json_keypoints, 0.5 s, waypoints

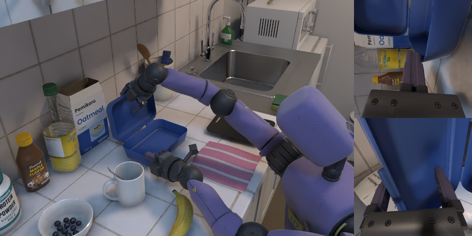R 452 -499 151, 40 -55 -74, -43 60 -68, 61. L 427 -321 53, 45 -88 -16, -7 14 -99, 0. Camera 549 426 647, -23 -82 -52, -96 27 0
{"right": {"points": [404.1, -433.9, 239.0, 469.3, -523.6, 177.8, 434.7, -475.2, 123.2]}, "left": {"points": [372.0, -216.1, 71.6, 425.8, -319.9, 42.7, 427.2, -322.7, 62.5]}}

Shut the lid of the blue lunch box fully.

{"right": {"points": [368.4, -394.6, 249.0, 433.4, -482.8, 186.0, 399.3, -434.4, 133.1]}, "left": {"points": [371.7, -217.5, 66.8, 426.2, -320.9, 37.7, 427.6, -323.8, 57.5]}}
